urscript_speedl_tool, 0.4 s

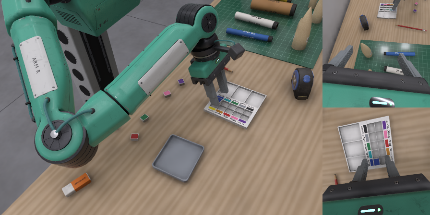R 98 529 509, 26 95 -18, -58 0 -81, 41. L 347 361 807, -26 66 -70, -82 23 52, 110. Camera 561, -7 74 67, 99 10 0

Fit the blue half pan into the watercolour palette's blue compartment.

speedl(in_tool([0.012, 0.009, -0.138, 0.03, 0.00, -0.10]), a=5) # right
rq_move(9) # right
speedl(in_tool([-0.001, -0.001, 0.001, 0.00, 0.00, 0.00]), a=5) # left
rq_move(0) # left
